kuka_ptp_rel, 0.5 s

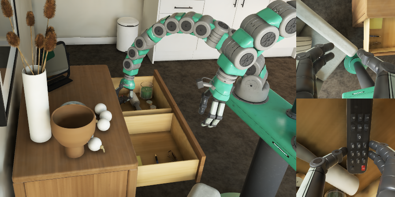R joints 50 23 -2 17 19 13 -8, 551 -674 54, 17 7 -98, 62 -78 5, 40, tips 0 -3 144, 12 54 147, -12 53 147. L joints -6 4 3 21 -1 24 79, 600 170 541, 21 -10 -97, -26 -97 4, 46, tips 0 32 145, 12 -31 146, -12 -31 147. Camera 1156 884 1153, -37 -76 -54, -92 39 9

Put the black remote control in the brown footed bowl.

R: PTP_REL {A1 3.55, A2 -5.53, A3 -0.81, A4 4.05, A5 3.11, A6 0.39, A7 -5.59}
R: GRIP(24.7)
